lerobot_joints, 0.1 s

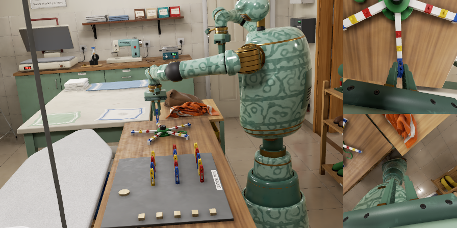R joints 132 45 -91 130 -92 113 -132, 299 -159 328, 0 0 -100, 0 -100 0, 21. L joints 88 12 -94 59 117 -98 9, 577 93 70, -1 1 -100, 93 38 0, 12. Torso joints 368. Base. Camera -371 1798 598, 44 -86 -27, -90 -44 -7
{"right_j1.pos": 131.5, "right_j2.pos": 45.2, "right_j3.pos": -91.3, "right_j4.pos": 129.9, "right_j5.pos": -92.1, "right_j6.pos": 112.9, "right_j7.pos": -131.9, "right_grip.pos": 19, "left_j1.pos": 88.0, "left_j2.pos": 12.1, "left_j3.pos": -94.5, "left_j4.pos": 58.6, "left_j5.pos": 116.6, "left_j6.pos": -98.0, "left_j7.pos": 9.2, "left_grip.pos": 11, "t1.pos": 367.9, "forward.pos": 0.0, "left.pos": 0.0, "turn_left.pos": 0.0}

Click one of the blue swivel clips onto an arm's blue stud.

{"right_j1.pos": 131.5, "right_j2.pos": 45.3, "right_j3.pos": -91.3, "right_j4.pos": 129.9, "right_j5.pos": -92.1, "right_j6.pos": 112.9, "right_j7.pos": -131.9, "right_grip.pos": 19, "left_j1.pos": 87.7, "left_j2.pos": 12.1, "left_j3.pos": -94.9, "left_j4.pos": 58.4, "left_j5.pos": 116.3, "left_j6.pos": -97.3, "left_j7.pos": 12.8, "left_grip.pos": 0, "t1.pos": 368.0, "forward.pos": 0.0, "left.pos": -0.1, "turn_left.pos": 0.0}
